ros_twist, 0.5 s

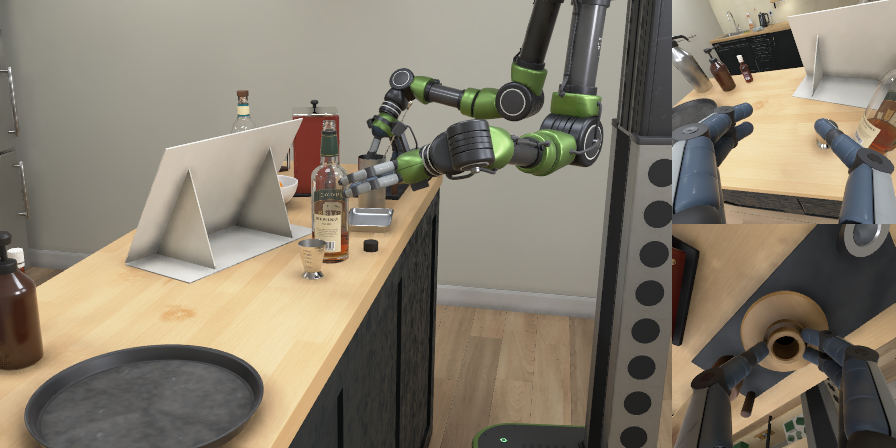R 496 -376 978, 0 0 -100, -73 -69 0, 34, tips 0 -24 145, 12 27 147, -12 27 147. L 524 449 1127, 94 0 -33, -9 -96 -26, 68, tips 0 43 145, 12 -42 147, -12 -42 146. Base. Camera 414 1875 1491, 10 -95 -29, -100 -10 -1

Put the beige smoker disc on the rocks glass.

right_twist: {linear: {x: 0.051, y: -0.086, z: 0.125}, angular: {x: 0.03, y: -0.04, z: -0.24}}
right_gripper: {position: 0.019}
right_thumb: {thumb_x: 0.000, thumb_y: 0.000, thumb_z: 0.000}
right_index: {index_x: 0.000, index_y: 0.000, index_z: 0.000}
right_middle: {middle_x: 0.000, middle_y: 0.000, middle_z: 0.000}
left_twist: {linear: {x: 0.000, y: 0.000, z: 0.000}, angular: {x: 0.00, y: 0.00, z: 0.00}}
left_gripper: {position: 0.068}
left_thumb: {thumb_x: 0.000, thumb_y: 0.000, thumb_z: 0.000}
left_index: {index_x: 0.000, index_y: 0.000, index_z: 0.000}
left_middle: {middle_x: 0.000, middle_y: 0.000, middle_z: 0.000}
cmd_vel: {linear: {x: 0.000, y: 0.000}, angular: {z: 0.000}}
